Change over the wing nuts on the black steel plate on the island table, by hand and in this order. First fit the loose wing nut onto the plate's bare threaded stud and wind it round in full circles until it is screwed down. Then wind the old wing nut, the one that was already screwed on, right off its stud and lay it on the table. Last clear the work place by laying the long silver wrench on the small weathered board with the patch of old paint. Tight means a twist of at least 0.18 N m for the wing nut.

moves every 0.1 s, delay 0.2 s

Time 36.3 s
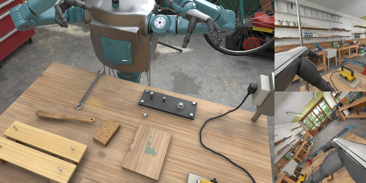C548 R443597435577513438437510423096t515488623i521606624m504606625e361627482 L556611409491565424422542546096t515512623i521394624m504394625e602627475

hold
R500498501 L500501500
R500494501e500495502 Le500501496
R501491501e501492504 L500500500e500501495
R501492500e500493504 L500499500e500500495
R499498498 L500500500e500501496
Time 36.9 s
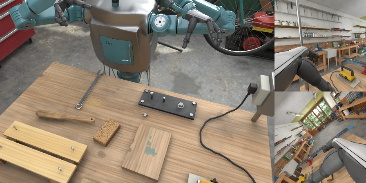C548 R443595435577513438437510423096t515488623i521606624m504606625e361626483 L556611409491565424422542546096t515512623i521394624m504394625e602627474

hold
hold
hold
R501499501
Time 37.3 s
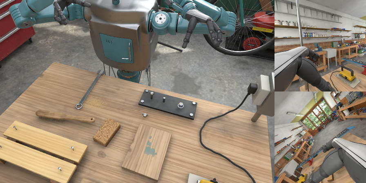C548 R443594434577513438437510423096t515488623i521606624m504606625e361624484 L556611409491565424422542546096t515512623i521394624m504394625e602627473

R501495501e501496501 L500495501e502489511
R501487502e502489503 L501487502e504474522
R501478504499500500500e503483506 L501479503499500500500e503462527
R500473503e503479507 L500473503e502456526
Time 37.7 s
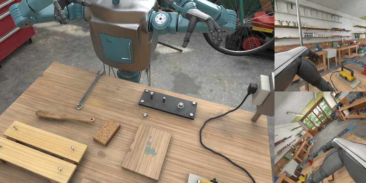C548 R443593435577513438437510423096t515488623i521606624m504606625e362623484 L556609409491565424422542546096t515512623i521394624m504394625e602626474

R500474500e503479507 L500474501e500457522
R500477499e502480507 L500477499e500462516
R500479499e502481508 L500478499e500465513
R499479499e501481508 L499478499e499463513
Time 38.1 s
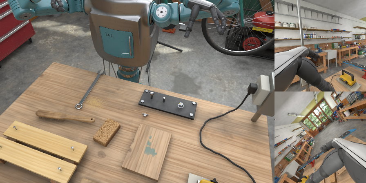C548 R443583436577513438437510423096t515488623i521606624m504606625e363615487 L557600410491564424422543545096t515512623i521394624m504394625e603608485

R499481498e501483507 L499480499e498464512
R499487498e501487506 L499487498501500500500e499470509
R499496498501500500500 Le499482506
hold
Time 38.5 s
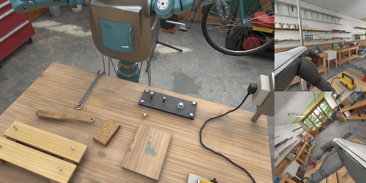C548 R443573435577513438437510423096t515488623i521606624m504606625e364607490 L556590410491564424422543545096t515512623i521394624m504394625e602593491

L499500499
hold
hold
hold
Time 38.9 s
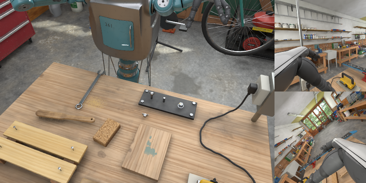C548 R443573435577514438437511423096t515488623i521606624m504606625e363606491 L556590409491565425422542546096t515512623i521394624m504394625e602588492

Lm500502500
Li498500500m500519499
Li496500500m500544485
Li495500500m501554462
Lm502540457
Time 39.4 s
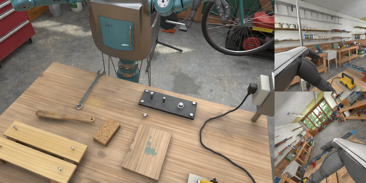C548 R443573435577513438437510423096t515488623i521606624m504606625e363606491 L556590409491565424422542546096t515512623i521394624m504400625e602588492

Li498500500m502516470
Lm501504488
Lm500501494
Li500501500m500500495
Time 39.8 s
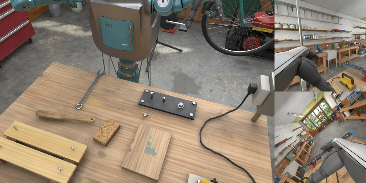C548 R443573435577513438437510423096t515488623i521606624m504606625e363606491 L556590409491565424422542546071t515512623i516396624m506456581e602588492

L500502499501500503500t500494501i500506501
L500506497502500507500t500489501i500511501
L499512493505499514500t500488501i500514501
L498518490508499522500t500487500i500514500
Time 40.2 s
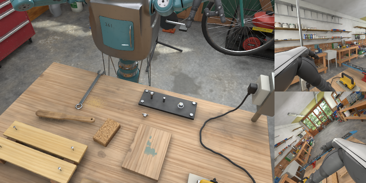C548 R443573435577513438437510423096t515488623i521606624m504606625e363606491 L556590409490565425421541546069t515511623i516398624m506456574e602588492

L496523489510498529500t500488500i500513500
L494526488512496534500t500487500i500512500
L492527489513494536500t500487500i500512500
L491527490514493537500t500489500i500512500
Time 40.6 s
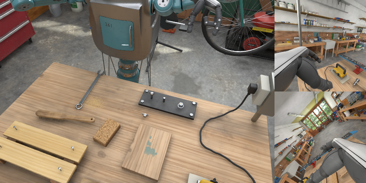C548 R443573435577513438437510423096t515488623i521606624m504606625e363606491 L555597406471566431412511547043t515494624i516416625m506456574e604595487

L489526491514493537500t500491500i500505500
L487526492515492536500t500491500i500504500
L486526494516490535500t500498499i500505499
L484526495517490535500t501487497i502518496m500500498
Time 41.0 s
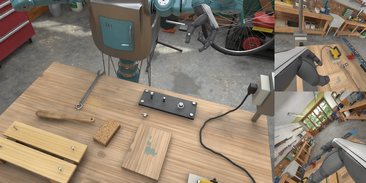C548 R443573435577513438437510423096t515488623i521606624m504606625e363606491 L549608401443555439418455536023t515480624i516429625m506456574e604605481

L483526496517490534500t500498500i500501500m500500501
L482527497518489534500t500491499i500506499m500500499
L480528498519488533500t499504501i498492502m500500501
L479528499520488532500i499495501
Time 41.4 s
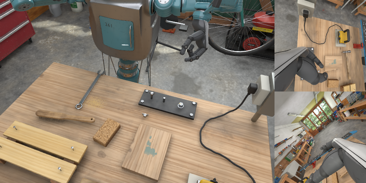C548 R443573435577513438437510423096t515488623i521606624m504606625e363606491 L543617399429538441445418513008t516471623i517440623m506456573e605605483

L479528500521488532500
L479527501521487531500
L479526501521486530500
L479526502522485530500
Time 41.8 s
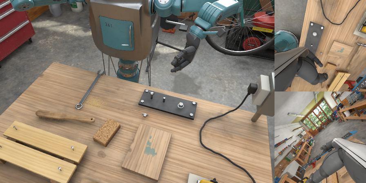C548 R443573435577513438437510423096t515488623i521606624m504606625e363606491 L533629398426518435497403477014t515474624i515433625m506456574e605606483

L481525501522484529500
L483523501522483528500
L485521500523481526500
L487519499524480525500
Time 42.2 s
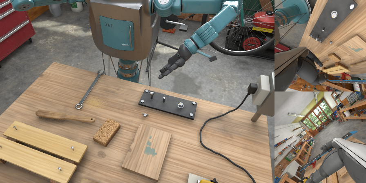C548 R443573435577513438437510423096t515488623i521606624m504606625e363606491 L525640398437509423545423454015t515474624i515433625m506456574e605608482

L489518498524479524500
L492517496523478523500
L494517495524477521500
L497516494525476520500
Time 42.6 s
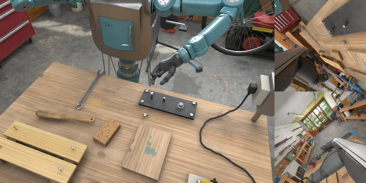C548 R443573435577513438437510423096t515488623i521606624m504606625e363606491 L521648397454516412578459452015t515474624i515433625m506456574e605611479

L498515496524477518500
L499513497523479515500
L500512498523480514500
L499512499525479514500
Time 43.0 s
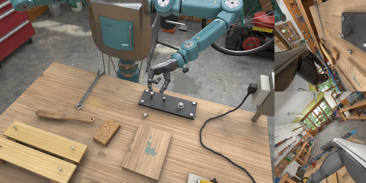C548 R443573435577513438437510423096t515488623i521606624m504606625e363606491 L520656394478537410597500476015t515474624i515433625m506456574e604613476

L498512502528479514500
L497513507531479514500
L495511511531480513500
L493509516529483510500
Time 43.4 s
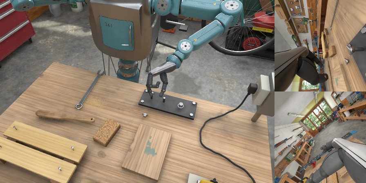C548 R443573435577513438437510423096t515488623i521606624m504606625e363606491 L520663395494568427595525516015t515474624i515433625m506456574e602614472

L492506518526487507500
L493504515519492505500
L495502510512496503500
L498501505506498502500
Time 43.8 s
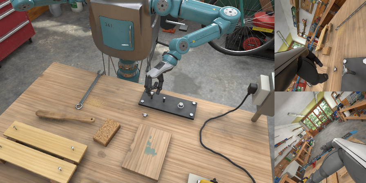C548 R443573435577513438437510423096t515488623i521606624m504606625e363606491 L517668402496592460583525550015t515474624i515433625m506456574e601621470

hold
hold
L500500499500499500500
L498502496502496500500
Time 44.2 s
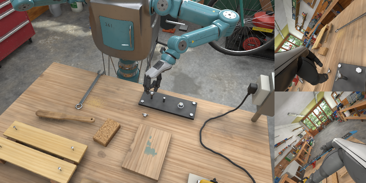C548 R443573435577513438437510423096t515488623i521606624m504606625e363606491 L516668405495595471580522556015t515474624i515433625m506456574e601623469

L496504491504492500500
R500500499 L494508483508485501500
L492511477511478501500
L489513473513474502500
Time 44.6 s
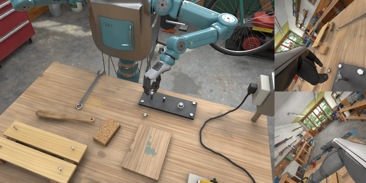C548 R443573435577513438437510423096t515488623i521606624m504606625e363606491 L515669403496596473576520561015t515474624i515433625m506456574e599629467

L488514472513473502500
L490515476512477501500
L493516481509482500500
L496516489505489500500
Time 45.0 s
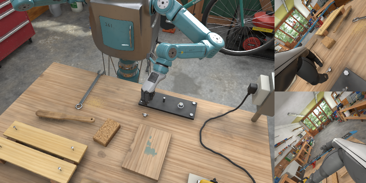C548 R443573435577514438437510423096t515488623i521606624m504606625e364606491 L512675393499600491550508586015t515474624i515433625m506456574e585647456

L498515495502495500500
L500512499500498500500
L500508500
L500504500
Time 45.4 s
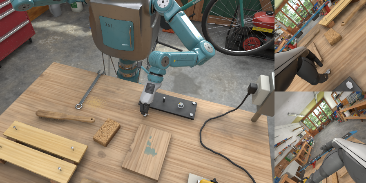C548 R443573435577513438437510423096t515488623i521606624m504606625e363606491 L509681388500600500534500594015t515474624i515433625m506456574e576652451

hold
hold
hold
L500501500
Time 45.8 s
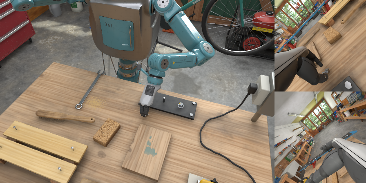C548 R443573435577513438437510423096t515488623i521606624m504606625e363606491 L509683388500600500533500594015t515474624i515433625m506456574e576653452

L500503499
L499505498
L499506498
L499506499
L500505500
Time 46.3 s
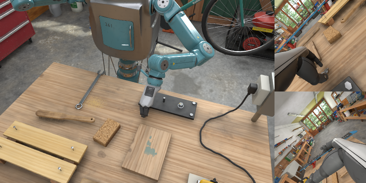C548 R443573435577513438437510423096t515488623i521606624m504606625e363606491 L509684388500600500533500594015t515474624i515433625m506456574e576654452

L500505500
L500504500
L500503500
L500502500
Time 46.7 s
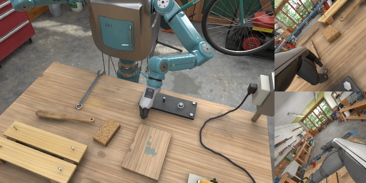C548 R443573435577513438437510423096t515488623i521606624m504606625e363606491 L509687388500600500533501594015t515474624i515433625m506456574e576654452

L500502500
L500502500
L500502500
L500502500
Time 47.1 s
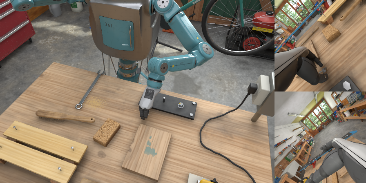C548 R443573435577513438437510423096t515488623i521606624m504606625e363606491 L509688388500600500533500594015t515474624i515433625m506456574e576655452

hold
L500501500
L500502500
L500502500
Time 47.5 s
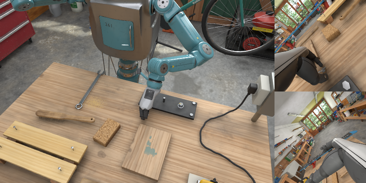C548 R443573435577513438437510423096t515488623i521606624m504606625e363606491 L509689388500600500533500594015t515474624i515433625m506456574e576655453

L500502500
L500502500t501499500
L500500500t501496500i500504500
hold
Lt500496500i500504500
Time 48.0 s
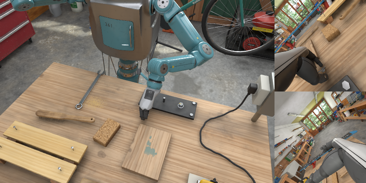C548 R443573435577513438437510423096t515488623i521606624m504606625e363606491 L509689388500600499533501594015t515474624i515433625m506456574e576655453

Lt500497500i500504500
Lt500497500i500504500
Lt500497500i500505500
Lt500497500i501505500
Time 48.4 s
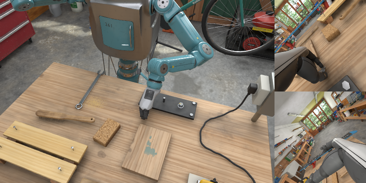C548 R443573435577513438437510423096t515488623i521606624m504606625e363606491 L509689388500600500533501594008t515469624i515437625m506456574e576655453

Lt500501500
Lt500497499i501505498
Lt500491498i501509497m500500497
Lt501486496i501511496
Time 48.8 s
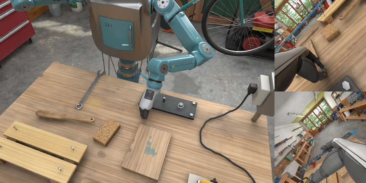C548 R443573435577513438437510423096t515488623i521606624m504606625e363606491 L509689387500600499533501594005t515468624i516440626m506456574e576655453

Lm500500497
Lt501490497i501509497m500500497
Lt501494499i501505499m500500497
Lt501495499m500500497
Lm500500497
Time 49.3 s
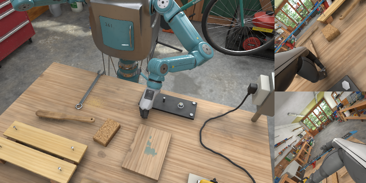C548 R443573435577513438437510423096t515488623i521606624m504606625e363606491 L509689388500600500533500594003t515467624i516441625m506456570e576655453

L500500500m500500497
L500499500
L500495500
L501487501
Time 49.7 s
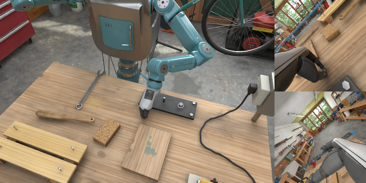C548 R443573435577513438437510423096t515488623i521606624m504606625e363606491 L509689388500600500533500594004t515468624i516441626m506456567e576655453

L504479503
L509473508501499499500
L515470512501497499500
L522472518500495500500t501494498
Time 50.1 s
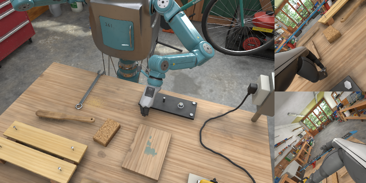C548 R443573435577513438437510423096t515488623i521606624m504606625e363606491 L510684388500600500533501594004t515468624i516441626m506456566e577653452

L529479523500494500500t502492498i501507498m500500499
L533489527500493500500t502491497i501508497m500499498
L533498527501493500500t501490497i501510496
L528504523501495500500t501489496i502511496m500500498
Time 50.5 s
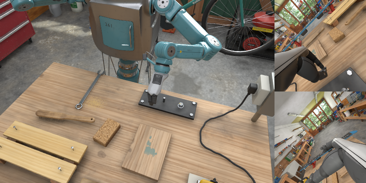C548 R443573435577513438437510423096t515488623i521606624m504606625e363606491 L519673395500600499527500596004t516467624i516441626m507456565e585646456

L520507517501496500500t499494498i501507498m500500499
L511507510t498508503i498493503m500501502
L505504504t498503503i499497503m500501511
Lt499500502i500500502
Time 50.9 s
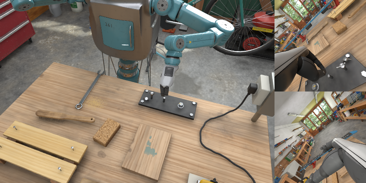C548 R443573435577513438437510423096t515488623i521606624m504606625e363606491 L530673405500600500519500598000t517460622i517449623m507455563e598633467

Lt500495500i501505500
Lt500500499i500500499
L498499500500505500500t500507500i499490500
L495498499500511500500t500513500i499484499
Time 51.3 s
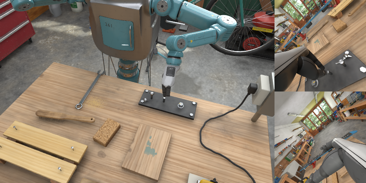C548 R443573435577513438437510423096t515488623i521606624m504606625e363606491 L532674406500600500519500598000t515463625i516446626m507456573e599630468

L491495498500521500500t500516500i499481499
L486493497500530500500t500511500i499488499
L484492496500536500500
L482493496500539501500
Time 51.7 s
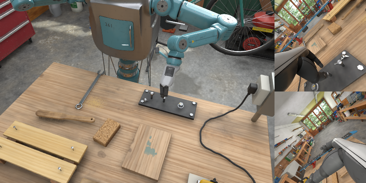C548 R443573435577513438437510423096t515488623i521606624m504606625e363606491 L529674406500600501534499594013t515473624i516433625m507456574e600628468

L483494497500540501500
L484496498499540500500
L484499500499540500500
L484501502500540500500
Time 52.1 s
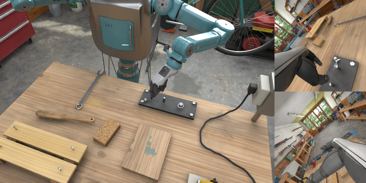C548 R443573435577513438437510423096t515488623i521606624m504606625e363606491 L522670405500600501578500562022t515479624i515428625m507456574e596634464

L485502503500540500500
L486502503500540500500
L486504504500538500500
L487507504500535500500
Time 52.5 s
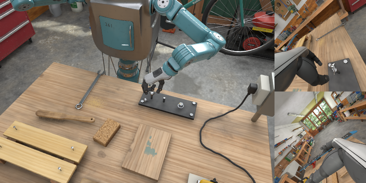C548 R443573435577513438437510423096t515488623i521606624m504606625e363606491 L517670405500600500599500516022t515479624i515428625m507456574e585643454

L490511505500528499500
L493515505499520499500
L496516503499511500500
L498516501500505500500
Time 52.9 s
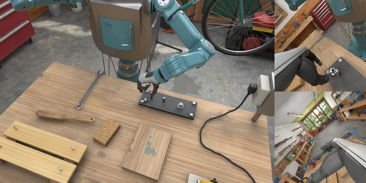C548 R443573435577513438437510423096t515488623i521606624m504606625e364606491 L511673406500600500593501464022t515479624i515428625m507456574e573647445

L499512500
L500508500
L500504500
hold
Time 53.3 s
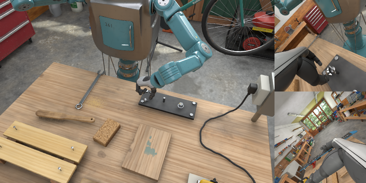C548 R443573435577513438437510423096t515488623i521606624m504606625e363606491 L509679408500600500586500450022t515479624i515428625m507456574e571649445

L500500500
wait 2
L500504500
L500507499500499500500
L500510499
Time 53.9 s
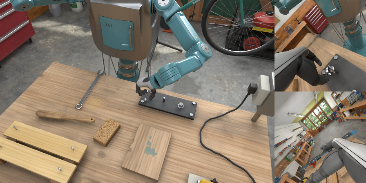C548 R443573435577513438437510423096t515488623i521606624m504606625e363606491 L509680408500600500587500450022t515479624i515428625m507456574e571650445

L500511499500499500500
L500510500
L500506500
L500503500
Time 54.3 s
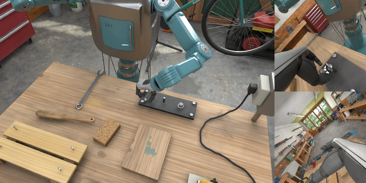C548 R443573435577513438437510423096t515488623i521606624m504606625e363606491 L509684407500600500587500451022t515479624i515428625m507456574e571651446

hold
hold
Lt500497500i500502500
Lt500495500i500504500
Lt500495500i500499500
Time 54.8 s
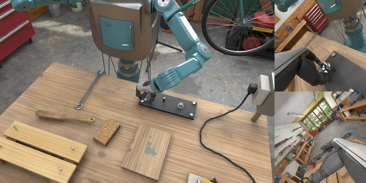C548 R443573435577513438437510423096t515488623i521606624m504606625e363606491 L509686407500600500587500451022t515479624i515428625m507456574e571652446

Lt500495500
Lt500496500
Lt500496500
Lt500496500
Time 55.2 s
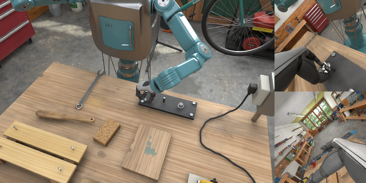C548 R443573435577513438437510423096t515488623i521606624m504606625e363606491 L509686407500600500587500451017t515474624i515428625m507456574e571652446

Lt500496500
Lt500496500
Lt500496500
Lt500496500i500499500
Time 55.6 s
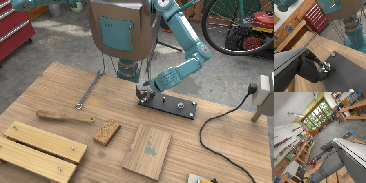C548 R443573435577513438437510423096t515488623i521606624m504606625e363606491 L509686407500600500587500451013t515470625i515427625m507456574e571652446

Lt500495500
Lt500495500
Lt500495499
Lt500495499
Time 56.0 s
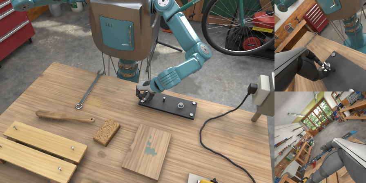C548 R443573435577513438437510423096t515488623i521606624m504606625e363606491 L509686407500600500587500451009t515465625i515426625m507456574e571652446

Lt500496500
hold
Lt500501500
Lt500497498i500505500m500500499
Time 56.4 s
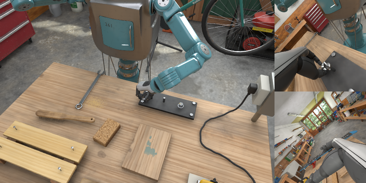C548 R443573435577513438437510423096t515488623i521606624m504606625e363606491 L509686407500600500587500451005t515461625i515426625m507456574e571652446

Lt501494497i501508499m500500497
hold
Lt500497499i500504499m500500497
Lt500500501i500501500m500500497
L500498500i500498501m500500497
